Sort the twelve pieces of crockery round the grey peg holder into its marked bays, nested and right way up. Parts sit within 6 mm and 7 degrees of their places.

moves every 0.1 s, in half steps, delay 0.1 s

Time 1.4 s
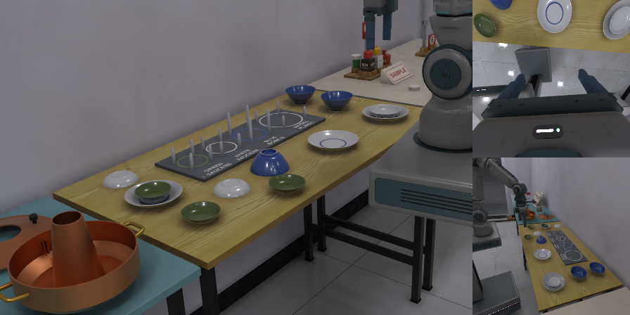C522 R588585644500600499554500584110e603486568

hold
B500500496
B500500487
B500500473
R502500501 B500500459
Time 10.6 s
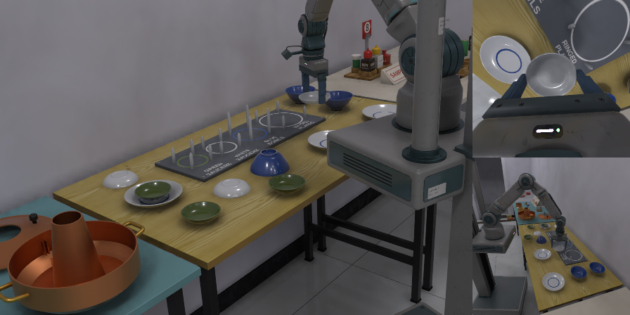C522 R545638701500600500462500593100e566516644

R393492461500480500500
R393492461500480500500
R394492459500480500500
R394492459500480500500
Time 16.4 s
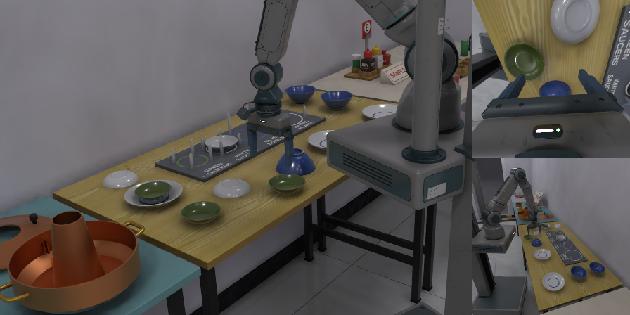C522 R514651608500600501426500568110e541509598

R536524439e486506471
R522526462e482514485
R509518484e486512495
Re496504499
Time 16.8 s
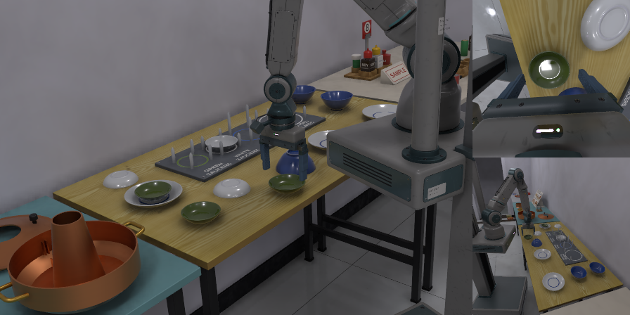C522 R519655599501600500426500568110e538511594

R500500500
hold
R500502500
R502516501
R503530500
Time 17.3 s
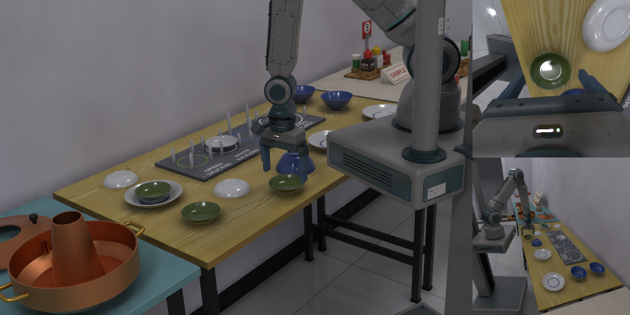C522 R519656599500600500426500568110e537512594

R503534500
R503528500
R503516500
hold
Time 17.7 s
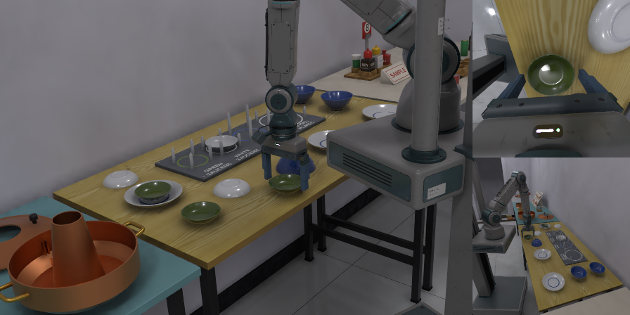C522 R520662599501600500426500568110e533517596

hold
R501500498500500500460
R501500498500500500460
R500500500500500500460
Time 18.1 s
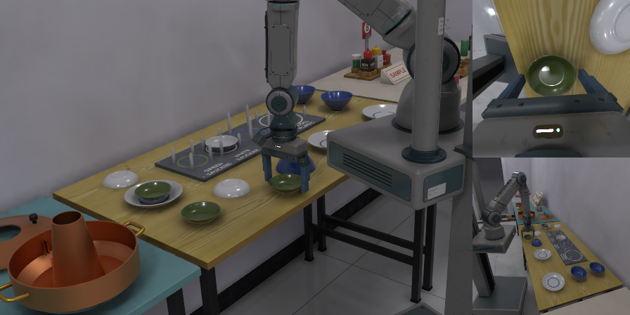C522 R520662598500600500426500568095e533517595

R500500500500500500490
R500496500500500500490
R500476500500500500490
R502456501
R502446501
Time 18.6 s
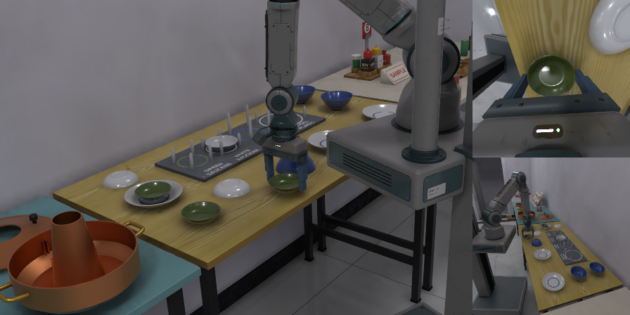C522 R520659598501600500426500568095e537513594

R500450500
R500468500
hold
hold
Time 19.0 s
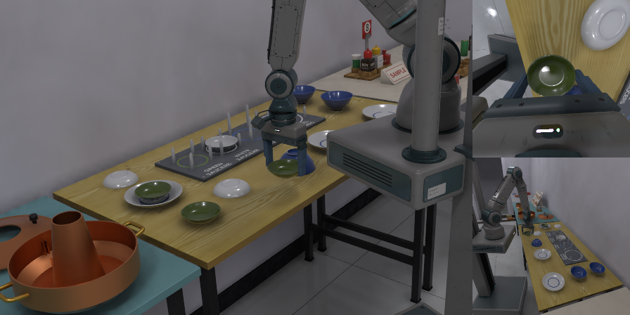C522 R520651598500600500426500568095e542508593

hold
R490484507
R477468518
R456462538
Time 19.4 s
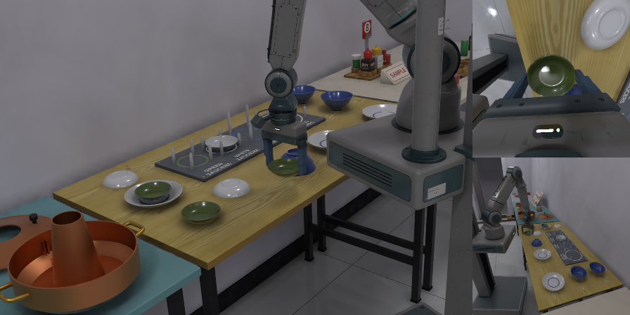C522 R518649599500600500426500568095e544506593

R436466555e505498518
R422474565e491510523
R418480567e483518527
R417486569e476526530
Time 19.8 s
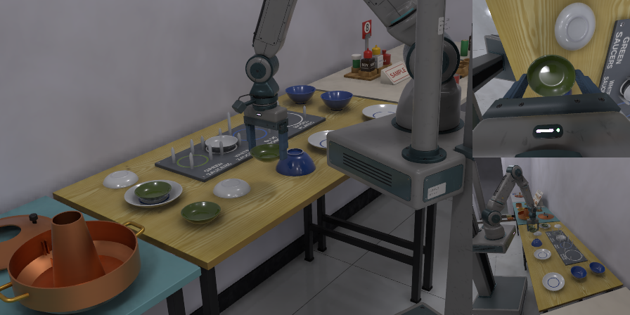C522 R505643611501600500426501568095e543508598

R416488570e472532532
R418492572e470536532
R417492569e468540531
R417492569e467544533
